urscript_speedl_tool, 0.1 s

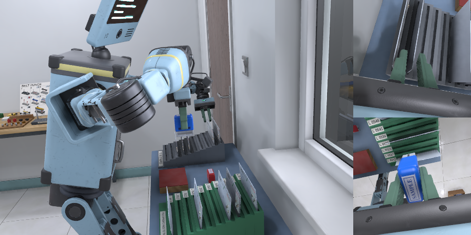R -4 312 1012, 0 100 2, 6 2 -100, 26. L 123 518 1727, 8 70 -71, -100 4 -6, 18. Base. Camera 681, -2 27 96, 100 8 0

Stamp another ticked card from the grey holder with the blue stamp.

speedl(in_tool([0.000, 0.000, 0.000, 0.00, 0.00, 0.00]), a=5) # right
rq_move(255) # right
speedl(in_tool([-0.068, 0.002, 0.067, 0.00, 0.00, 0.00]), a=5) # left
rq_move(213) # left
set_base([0.000, 0.000, 0.00])
